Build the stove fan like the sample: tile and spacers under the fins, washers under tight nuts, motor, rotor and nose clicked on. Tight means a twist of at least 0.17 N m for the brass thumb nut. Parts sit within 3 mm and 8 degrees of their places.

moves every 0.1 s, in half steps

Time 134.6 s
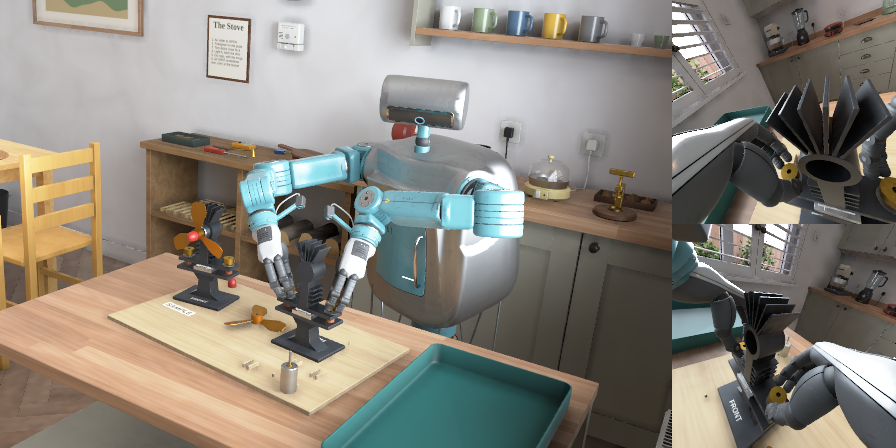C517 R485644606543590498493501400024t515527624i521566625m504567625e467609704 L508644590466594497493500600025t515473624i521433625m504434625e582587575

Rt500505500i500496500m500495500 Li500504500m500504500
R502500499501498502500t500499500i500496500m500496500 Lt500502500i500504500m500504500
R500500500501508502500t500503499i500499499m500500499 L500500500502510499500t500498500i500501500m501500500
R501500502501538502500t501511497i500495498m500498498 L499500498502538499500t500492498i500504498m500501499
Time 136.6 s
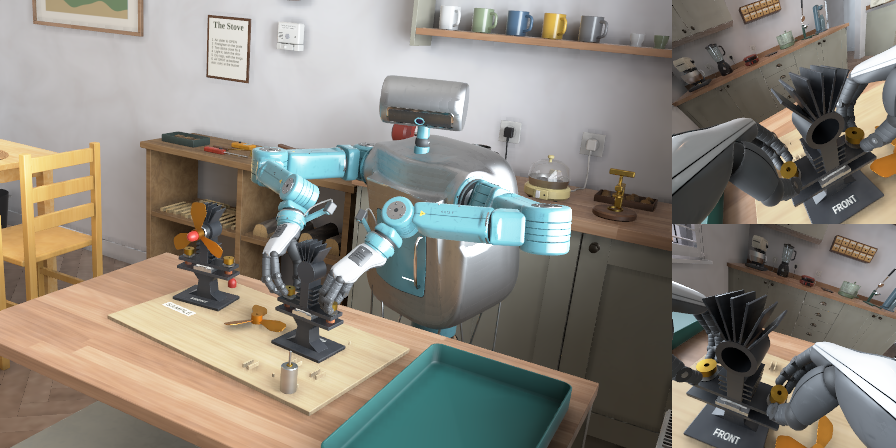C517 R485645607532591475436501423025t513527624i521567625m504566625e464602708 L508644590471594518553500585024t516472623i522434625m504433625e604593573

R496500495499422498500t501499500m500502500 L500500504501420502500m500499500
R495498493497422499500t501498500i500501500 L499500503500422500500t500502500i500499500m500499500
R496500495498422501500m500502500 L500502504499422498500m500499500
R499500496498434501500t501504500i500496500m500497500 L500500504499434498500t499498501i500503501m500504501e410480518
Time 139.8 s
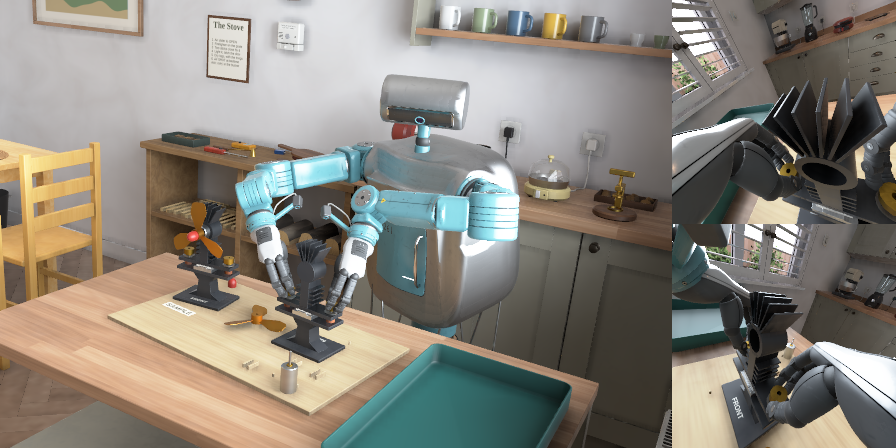C517 R485644606543590499496500400020t515529624i521564626m504563625e468609703 L508644590466594496490500600019t516470625i521437626m504436626e580589575

R501500502501514502500t500499500i499500500m500499500 L501502497500514500500t500492497i500505498m500501499
R501500504503544501500t501506498i499495498m500498499 L501502497500542500500t501486496i499508497m500503499e554502490
R502502506501566502500t502513496i499490497m500496498 L501500497500564500500t501483495i499510497m500504499
R504502505500574500500t502513496i500490497m500495498e481486529 L500498496500576500500t501482494i499511496m500505498
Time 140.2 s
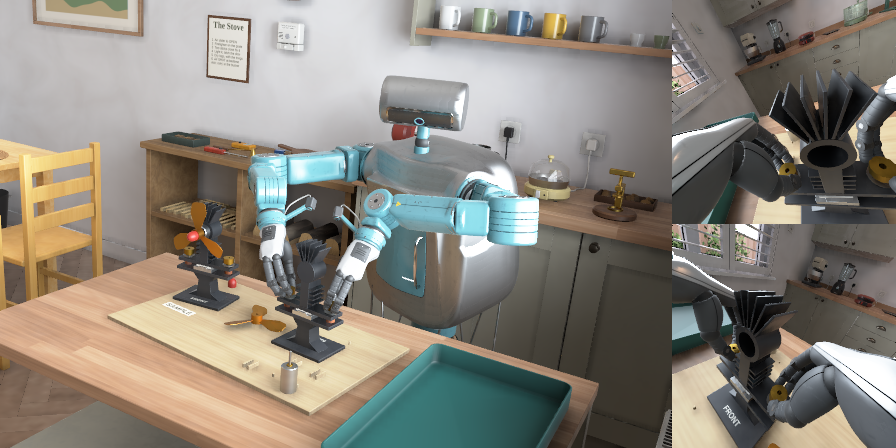C517 R485645607538591486464501407018t515531624i521564625m504563625e464606708 L508644590467594508522500598016t516468624i521438625m504437625e589590573

R504500505500580500500t502514496i500489497m500495498e495498510 L502498495500582500500
R504500505499586498500t502515495i500488496m500494497 L500500496500586500500t500481494i500513496m500506498
R503500503498588501500t502516495i499488496 L500500496500586500500e572512504
R503498501498584501500 L500500496500584500500t500482494
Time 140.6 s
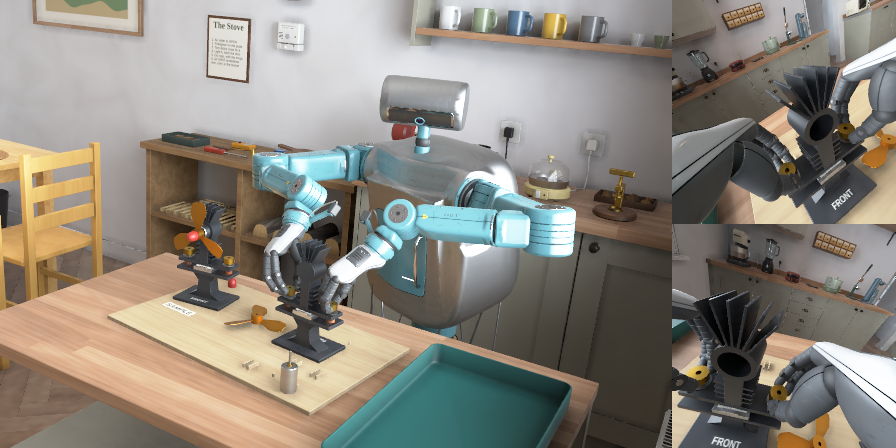C517 R485645607524591466418500443017t515531624i522563625m504562624e465605706 L508644590478594525573499568015t517468624i522438625m504437625e606593573

R503498501500580500500m501495498 L499500496501580502500
R503498501500570500500t501512497i499492498m501496499e543490445 L498500494501570502500t500487496i499509497m501505498
R500498500500544500500t500504499i500498499m500499500 L499498496501544502500t500496499i500503499m500501499
Rt500500499i500501500m499501500 Lt500501500i500499500m500499500
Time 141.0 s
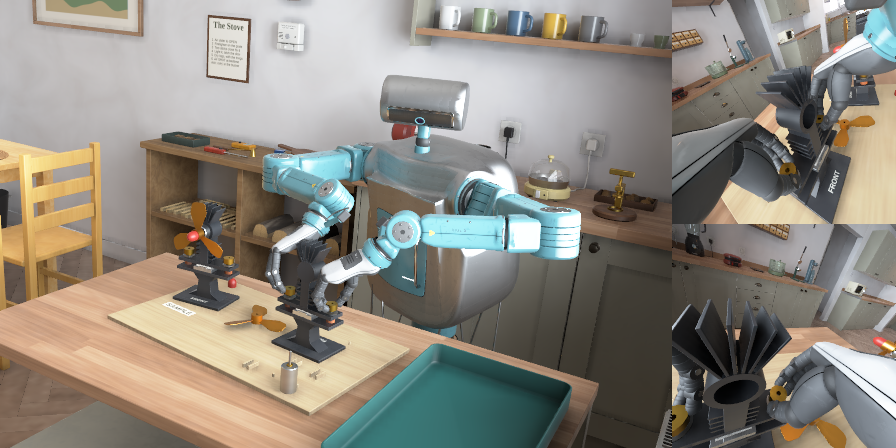C517 R485644607508591459402500480019t514529624i521563625m504562625e472604697 L508644590489594532594500534017t517469624i522437626m504436625e609594573

Rt500499500i500502500m499502500 Lt500501500i500499500m500499500
Rt501499500i500502500m500503500 Lt500502500i500498500m500498500
Rt501499500i500503500m500503500 Lt500502500i500498500m500497500
Lt499505500i500495500m500495500
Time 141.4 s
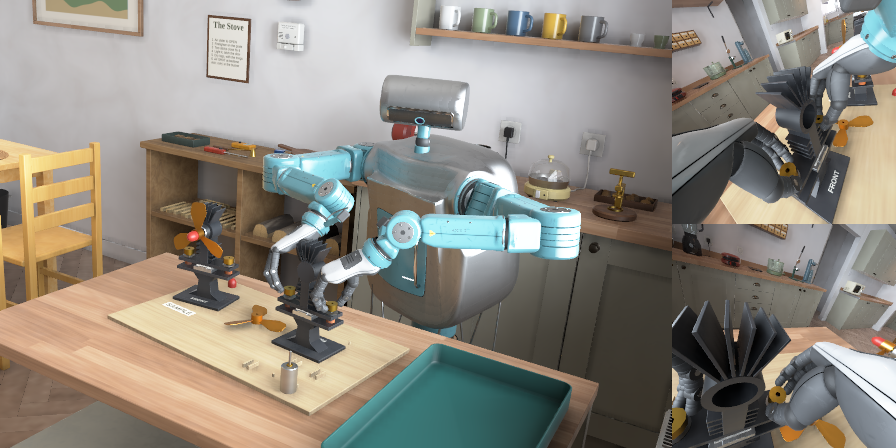C517 R485644607508591459402500480024t515526624i521566625m504565625e472604696 L508644590489594532594500534023t517471624i522435626m504433625e609594573

Lm500497501
Lt499503500i499497500
hold
R500500500500480500500t500501499 L500502500500480500500
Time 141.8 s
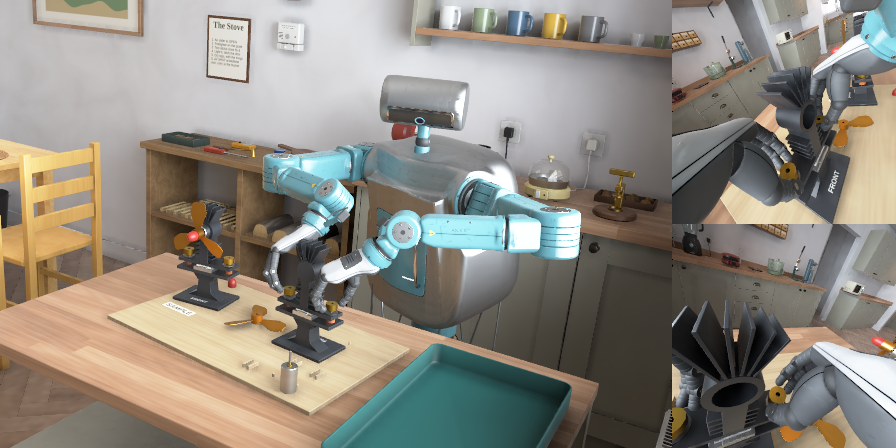C517 R485644607509591459402500479025t515526624i521567625m503566625e472604696 L508644590488594532594500535029t516475624i521431626m504431626e609594573

R497502499500450500500 L503502501500452500500
R495500498500430500500 L503500503500430500500
R495500498499422498500t500499500m500502500e463504553 L501500504500422500500
R497502497499418498500t500499501e470494544 L501500502500418500500
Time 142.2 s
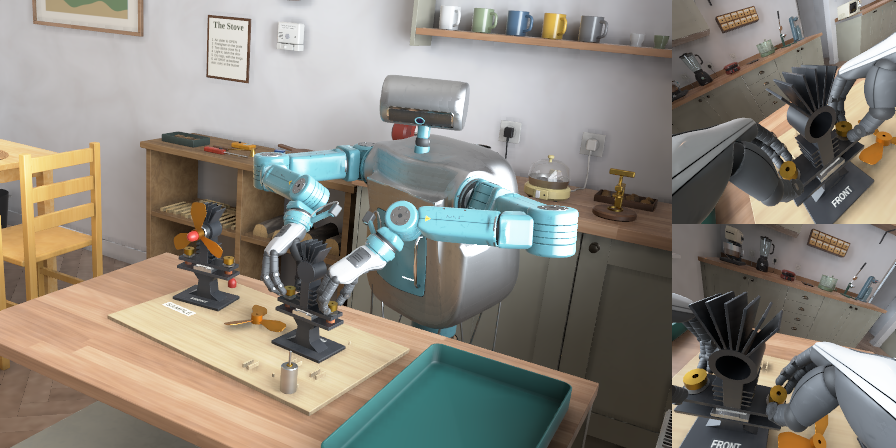C517 R485645607527591469424501435025t515527623i521567625m503567625e465605705 L508645590475594523566499575029t516475624i521431626m504431626e607594573

R497500497499416498500t500498501i500501500 L501498502500418500500
R496498495499418498500m501501501 L499498503501418502500
R497498493497420499500 L499500503500420500500
R497500493498422501500 L500502504500422500500e396474515
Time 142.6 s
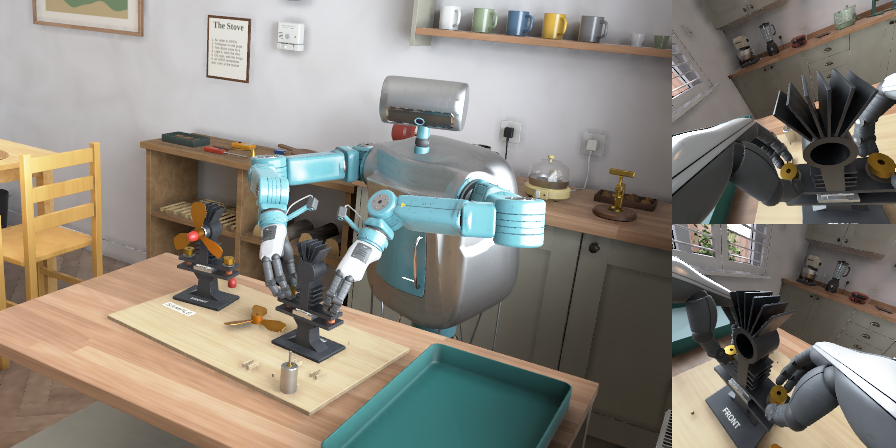C517 R485645606541591489473501404028t515525624i521568625m504568626e464607708 L508644589466594505514500599029t516475624i521431626m504431626e592590573

R500500496498438501500t500504501i500497501m500495500 L500502504500440500500t499494500i500506500m500506500
R502498499498466501500 L501500502500468500500
R503500501t500505500i500495500m500494500 Lt500495500i500507500m500506500
R500500500500500500500t500503499i500497499m500499499 Lt500496499i500503499m500501499
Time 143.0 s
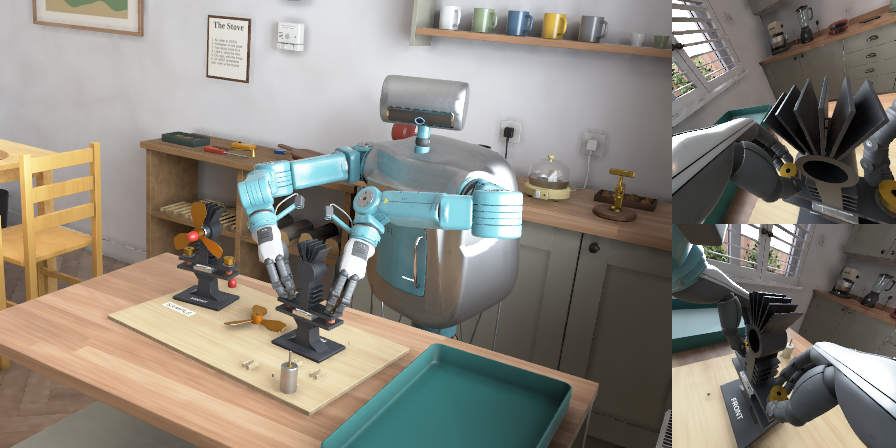C517 R485644606542591497494500400020t515529625i521565626m504564626e467610703 L508644589465594498493500600020t515471625i521436626m504437626e581588575

R501502502500518500500t501508497i500494498m500497498 L499500498499518498500t501489496i500507497m501503498
R501502504500546500500t501515496i499490497m500495498 L499500498499546498500t502481494i500511496m501505498
R502500506501568502500t501513497i499492498m500496499 L500500496500566500500t502481494i499512496m500505498
R502500506500576500500t501513497i499491498m500496499 L500498496500574500500i499512496m500505498
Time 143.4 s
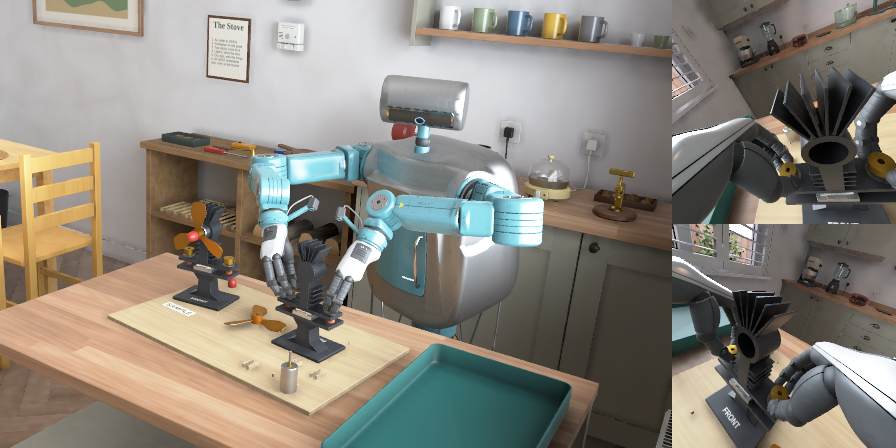C517 R485645607538591484460500408017t515531624i521564625m504563625e464607708 L508645589467594509527500596017t516469624i521437625m504438625e591590573

R502500506499580498500t502514496i499490497m500495498 L499498496500578500500t501482494m500506498
R503500503499584498500t502516495i499488496m500494498 L499500496501580502500i499513496m501505498e582510502
R503500503500584500500t502516494 L499500496501580502500
R503500503500582500500m501494498 L499500496500578500500
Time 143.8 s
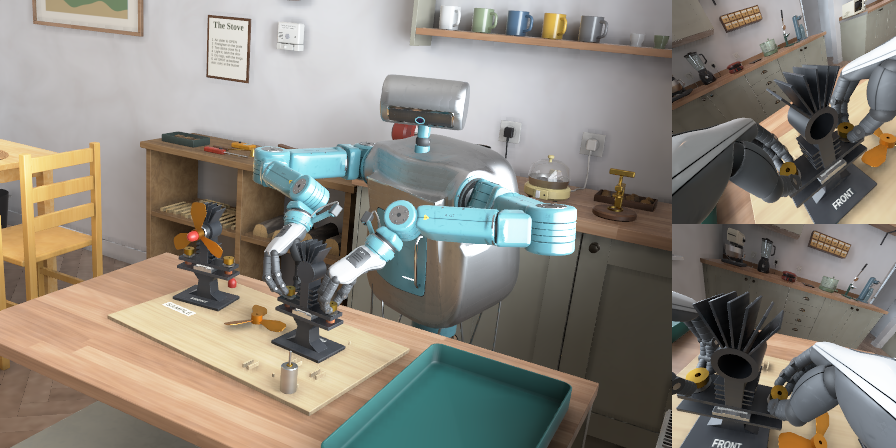C517 R485645607523591465416500446016t515532624i521563625m503563625e465602706 L508645589478594525574500567017t516469624i521437625m504438625e607593573

R503500501499580498500 L499500496502576499500
R503498501500568500500t501510497i500493498m500497499 L497498499503564501500t500489497i500508498m500503499
R501498502500538500500t500502500i500499500m499500500 L497498499501536502500t500498500i500502500m500501500
R498498501500500500500t501500500i500501500m500501500 L500498500501502502500t500501500i500499500m500499500
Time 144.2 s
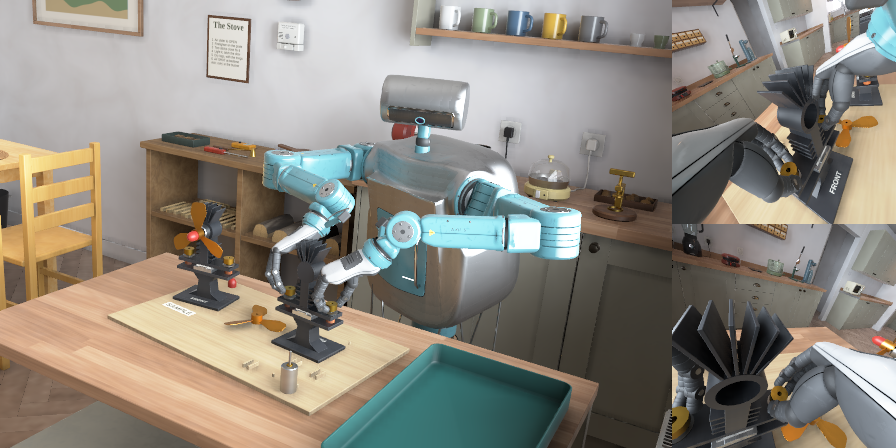C517 R485644607508591459402500480019t514530624i522564626m503563625e472602696 L508644589488594532593500537019t517470625i521436626m504437625e609594573

R496500500500460500500t501499500i500502500m500502500 L503500503500464500500t500501500i500499500m500498500
R495500498500434500500t501499500i500503500m500503500e458502553 L503502503499436498500t500501500i500498500m500498500e496506500
R495500498500422500500t500499500i500503500m500503500 L501500504500424500500t500502500i500498500m500498500
R496500500500418500500t499498500i500503500m500503500e467500547 L501498502501422502500t500503500i499497500m500497500
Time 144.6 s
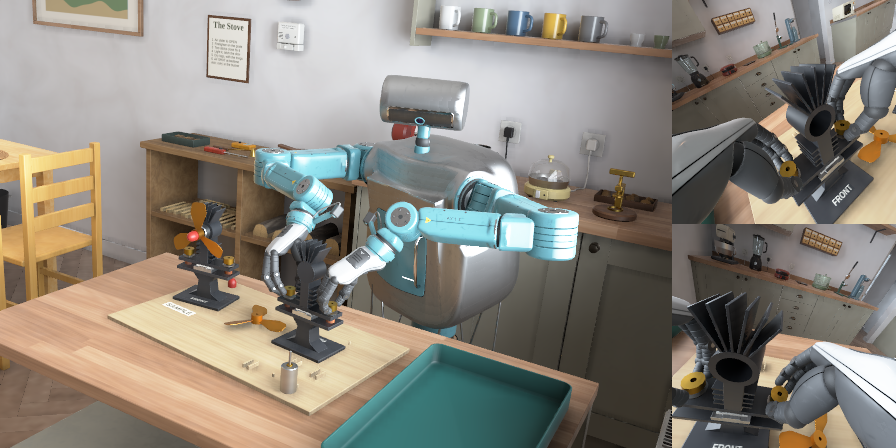C517 R485645606525591467421500439024t516528624i522567625m503567625e466603705 L508645590476594523569500573024t516472624i521433626m504434625e608595573

R495500498499418498500t499498499 L501498502501422502500
R497498497499418498500 L501500502500422500500t499502500i500499500
R496498495499422498500t500499500m500501500 L500500504500422500500m500499500
R497498493499424498500t500499501 L500500504500424500500t499501500m500499500e403474510
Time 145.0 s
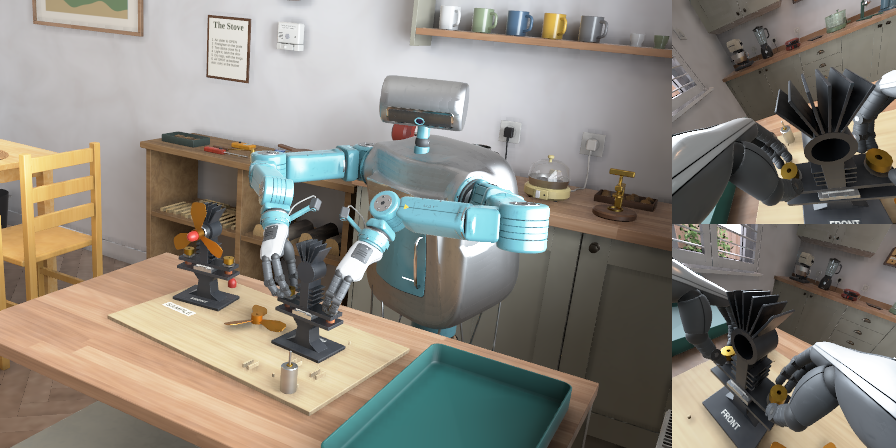C517 R485645607540591487466501406027t515526624i522568625m503568625e463605709 L508644589466594507520500598028t516474624i521432626m504432625e594592572

R500498494498428501500t500501501i500497500m501497500 L500500504500432500500t499497500i500505499m500502500
R501500497498452501500t500504500i500495500m501495500 L501502502500456500500t499495500i500507499m500505500
Rt500505500i500495500 L501504502t500495500i500506500
Rt500505500i500495500m500495500 Lt500496500i500501500m500505500
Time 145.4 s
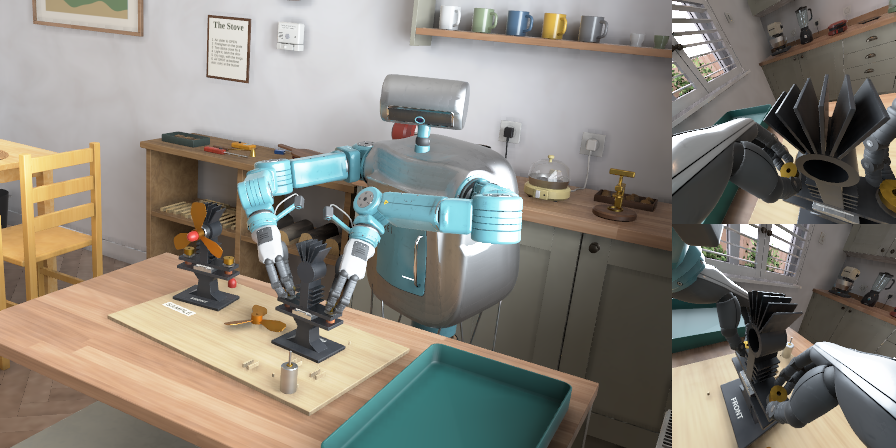C517 R485644606542591498494501400020t515529625i522564626m504564625e467609703 L508644589465594497494500600020t515471625i521437626m504436625e581590574

R503500501500506500500t500502500i499498500m500499500 L500500500501506497500t500496499i500502499m500500499
R501500502500530500500t501509497i499493498m500498499 L499500498501530497500t501489497i500507498m500502499
R501502504500556500500t502516495i499489496m500496498 L499500496500554500500t501484494i500510496m500503498
R502502506501570502500t503519494i499488496m500495498e476472533 L500500496501568502500t501486496i500509497
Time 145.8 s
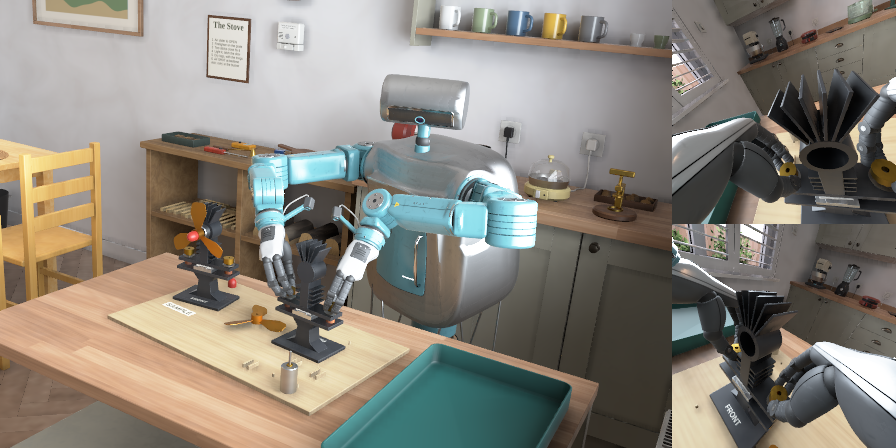C517 R485645607540591487467501405017t514531624i521563625m504563625e464606707 L508645590467594507519500598017t516469624i521438625m504437624e588591573

R504502505500578500500t503519494i499487496m500494498e489490515 L500500496500576500500t501485495i499509497m500504499e595516495
R504500505499586498500i499486495 L500498496500584500500t501483495i499511497m500504499
R503500503499590498500 L500498496500586500500t501483494e577510504
R505500502500588500500 L499500496501584502500t501482494i499512496m501506498
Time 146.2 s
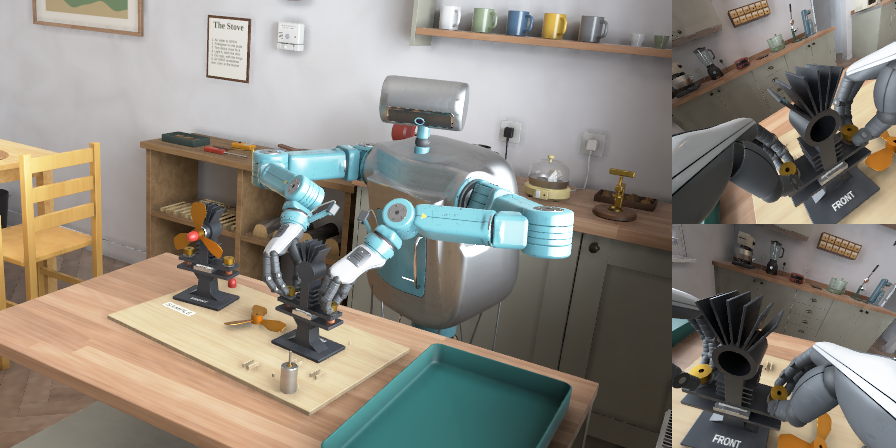C517 R485645607525591466420500441016t514531624i521563625m504562625e464604707 L508645590477594524570499571016t516468624i521438625m504437625e605594573

R503500503500584500500 L499500496501582502500i499513496
R503498501500576500500t502514496i500490497m500496499 L499500496501574502500t500487496i499510497m500505498
R502498499500550500500t501505499i500497499m500499500 L497498497501546502500t500496499i500503499m500502500
R500500500500514500500t500499500i500501500m500501500 L499498498501514502500t500501500i500499500m500499500
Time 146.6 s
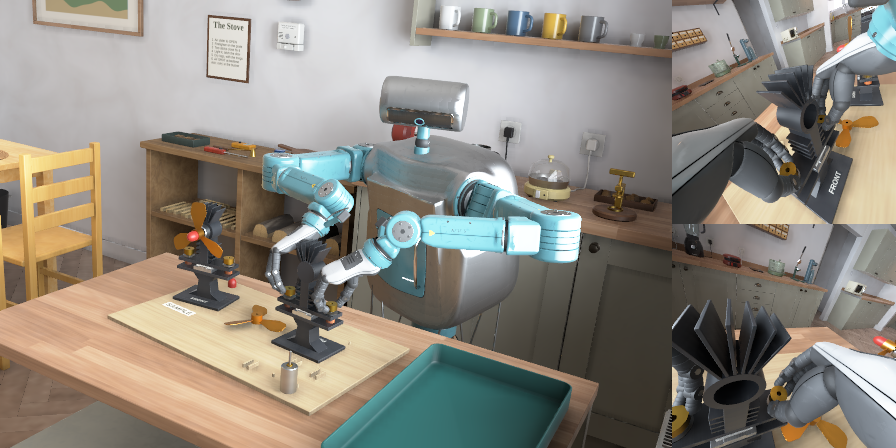C517 R485645607508591458402500480018t514530624i521563625m504562625e472603697 L508645589488594532593500537018t516469624i521437625m504437625e609596573

R497500499500472500500i500502500m500502500e482496524 L503500501500474500500t500501500m500498500
R496500500500438500500t500499500i500502500m500502500 L503500503499440498500t500501500i500498500m500498500
R496500500500422500500t500498500i500502500m500503500 L503500503500424500500t500502500i500498500m500498500
R495502498500418500500t500496500i500503500m500504500e465502553 L501500502501420502500t500503500i500497500m500497500
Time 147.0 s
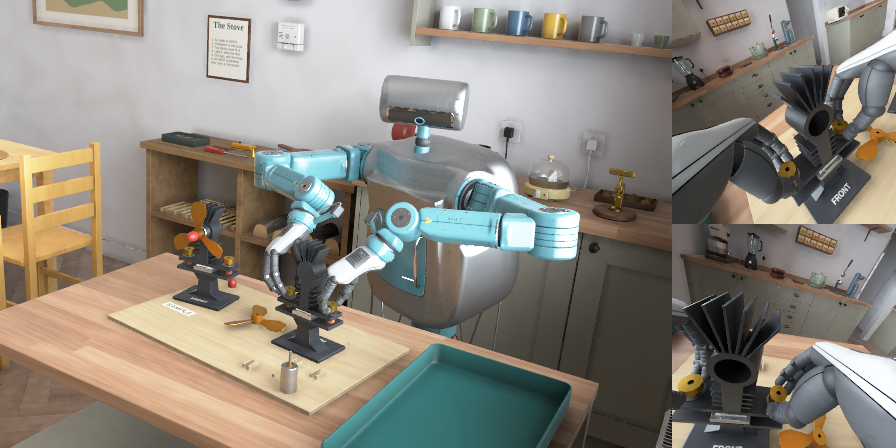C517 R485645607525591466419500441023t514527624i521566626m504565625e466604704 L508645590476594524571499571023t516471624i521434626m504433625e608595573

R497502497500416500500t500497500i500503500 L501500502501420502500
R497498497500418500500 L501498502500422500500t500502500i500498500m500499500
R496498495499420498500m500501500 L500500504500424500500t500502500e413478502
R495498493499424498500t501500500m500501500 L500500504500424500500
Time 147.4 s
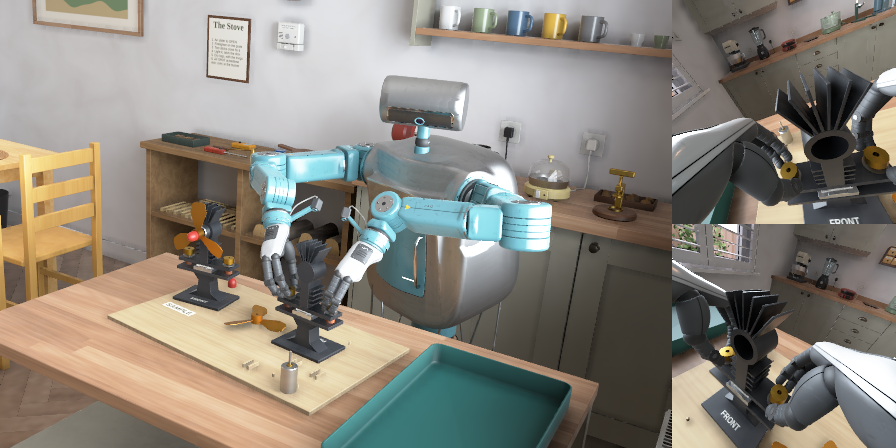C517 R485645607539591486464501407028t514525624i521569626m504568625e463606709 L508644589466594508523500597028t516474624i521431626m504431625e595592572

R498500494498426501500t501502500i500498500m500499500 L500500504500428500500t499499500i500503500m500501500
R501500497498448501500t501505500i500494500m500495500 L501500504500450500500t499496500i500506500m500505500
R502500499497476499500 L501502502i500506500
R502498499500494500500t500505500i500495500m500495500 Lt500496500i500505500m500505500
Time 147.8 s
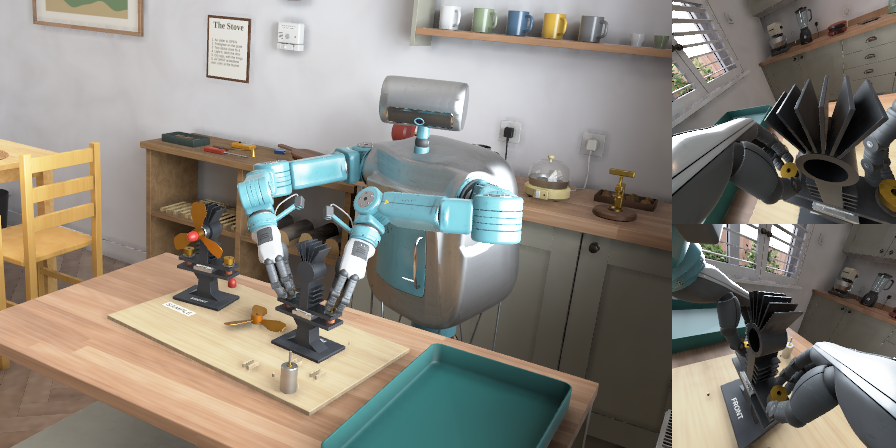C517 R485645606543590497494500400020t515529624i521565626m504564625e467610704 L508644589465594497494500600021t515471624i522436626m504436625e581590574

R500500500500502500500t500502499i500497499m500500499 L500502500501502497500t500499500i500503499m500500499
R501500502501524502500t501508498i499493498m501498499 L499502498501524497500t501492498i499507498m500501499e530496495
R500500504501554502500t502516495i499489496m501495498 L499500498500550500500t502485495i499511496m500504498
R502500506500570500500t502517495i499489496 L501500497500566500500t502482494i499513495m500505498
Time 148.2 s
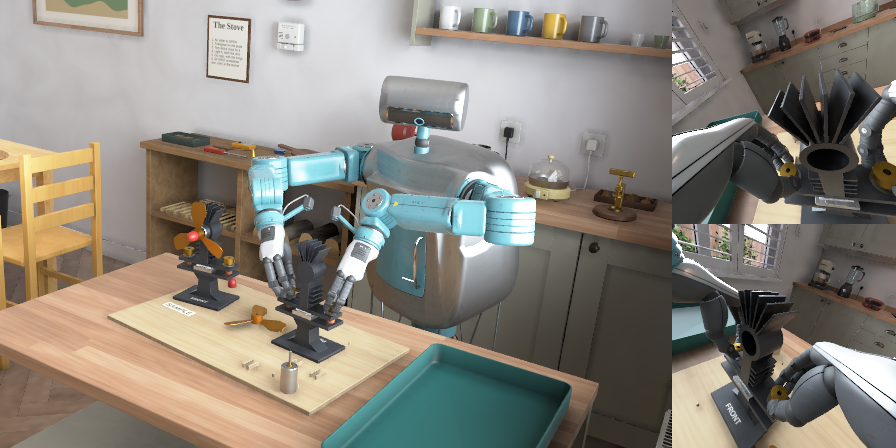C517 R485645606540591488469500405017t515531624i521563625m504564625e464607707 L508645589466594506517500599017t516469624i521437625m504437624e587590573

R502500506500576500500i499488496e489490521 L500500496500576500500
R502500506500582500500t502516495m500494498 L500498496500582500500t500483495i499513496m501505499
R502500506499590498500 L500498496500586500500e579514503
R503500503497588499500 L499500496500584500500
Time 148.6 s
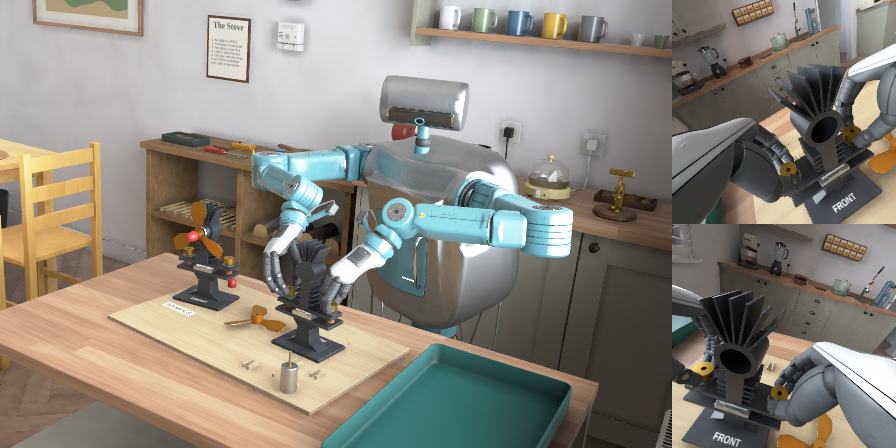C517 R485645607526591467421500438017t516531624i521563625m504563625e464605707 L508645589476594523568499573016t516469624i521438625m504437625e605594573

R503498503500584500500 L499500496501582502500
R503498501500580500500t501514495i500490496m500496498 L499500496501578502500t499486495i499511496e518502502
R503498501500556500500t500506498i500496499m500498499 L499500498501552502500t500494498i500505498m500502499
Rt501500500i500501500m500501500 Lt500501500i500499500m500499500
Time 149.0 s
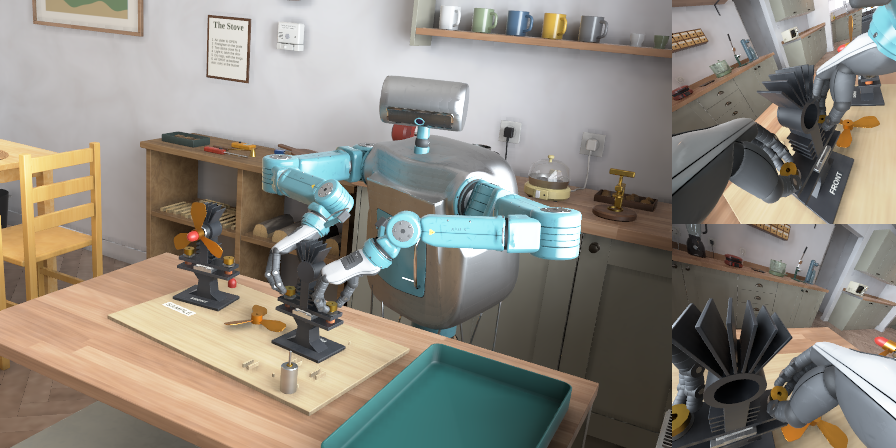C517 R485645607509591459402500480018t515530624i521563625m504563625e472604697 L508645589488594531593500537018t516469624i522437625m504437625e609594573

R496498501500480500500t501500500i500502500m500501500 L501500502500480500500t500501500
R494500500500444500500t501499500i500502500m500502500e464500546 L503500503502448499500t500501500i500499500m500498500
R493500498500426500500t500499500i500503500m500503500 L503500503500430500500t500502500i500498500m500498500
R495500498500420500500t499498499i500504500m500504500 L503500501500422500500t500504500i500497500m500496500
